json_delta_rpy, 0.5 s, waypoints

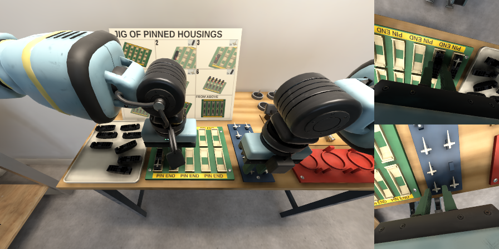R 378 -172 30, 0 0 -100, 0 -100 0, 25. L 415 37 36, 0 0 -100, 1 100 0, 18. Base. Head 0 48. Camera 236 0 356, 67 0 -74, 0 -100 0

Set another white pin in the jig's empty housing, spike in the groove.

{"right": {"position": {"x": 0.0, "y": 0.0, "z": -10.0}, "rotation": {"roll": 0.0, "pitch": -0.1, "yaw": -0.1}, "grip": 0.15}, "left": {"position": {"x": 0.0, "y": 0.0, "z": -12.0}, "rotation": {"roll": -0.1, "pitch": -0.1, "yaw": 0.6}, "grip": 0.30}, "base": {"forward": -0.4, "left": 0.0, "turn_left": 0.0}, "head": {"pan": -0.1, "tilt": 0.0}}
